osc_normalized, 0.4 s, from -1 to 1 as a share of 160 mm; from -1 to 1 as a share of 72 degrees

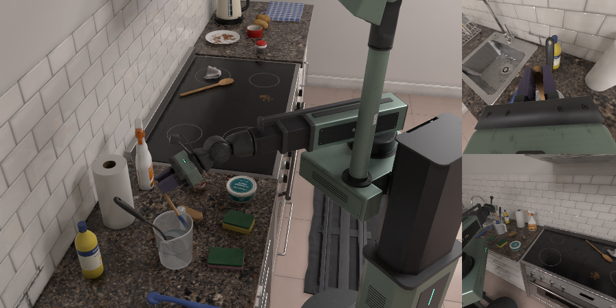R 213 676 305, 15 93 -35, 99 -16 0, 16. Base. Camera -799 1140 1206, 67 -46 -59, -57 -82 -1

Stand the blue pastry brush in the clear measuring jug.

[0.000, -0.002, -0.239, 0.008, -0.002, 0.000, 1.00, 0.000, 0.000, 0.000]
